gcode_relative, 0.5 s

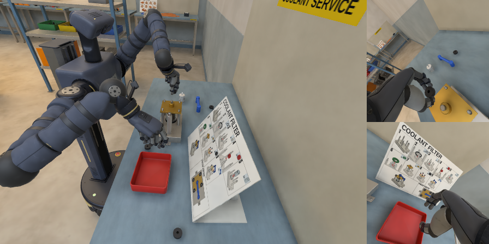R 426 -338 1044, 0 0 -100, 100 -6 0, 40, tips 15 19 124, 24 75 125, 6 74 125, -10 40 66, -21 39 60. L 430 37 1054, -1 0 -100, -15 -99 0, 22, tips 15 -29 124, 24 -65 126, 5 -66 124, -10 -43 56, -22 -42 51. Base. Camera 571 -768 1497, -7 78 -62, 99 14 6

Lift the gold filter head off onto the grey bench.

T1 G91 G1 X0.0 Y0.0 Z0.0 A0.0 B0.0 C0.0 S40.5
T2 G91 G1 X50.3 Y8.9 Z-11.9 A-0.1 B-0.4 C-20.1 S6.2
T2 M100 (thumb) 0.2 -7.1 -2.9
T2 M100 (index) 0.0 2.9 -1.1
T2 M100 (middle) 0.0 2.7 -1.0
